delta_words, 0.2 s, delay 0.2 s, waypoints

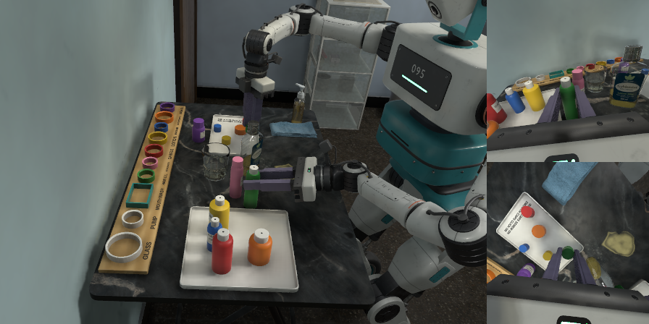R 65 620 1109, 0 100 0, 57 0 -82, 29. L 60 626 835, -95 24 19, 20 0 98, 34. Base. Camera 710, 4 56 82, 100 -7 0

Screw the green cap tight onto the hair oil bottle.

R up 70 near 10 ccw 41 close 12 L right 1 tipaway 0 close 10 B500500500
